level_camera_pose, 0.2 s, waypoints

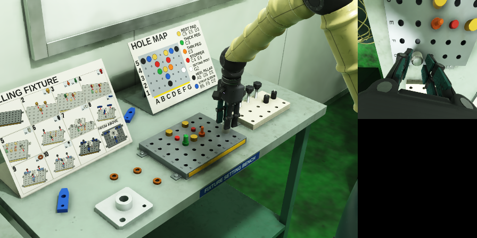R 192 842 1361, 0 100 1, -50 -1 87, 34. Camera 913, 2 53 85, 100 -3 0
R548710590500600501450499587034

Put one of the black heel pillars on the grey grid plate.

R551702605499600500451499587034
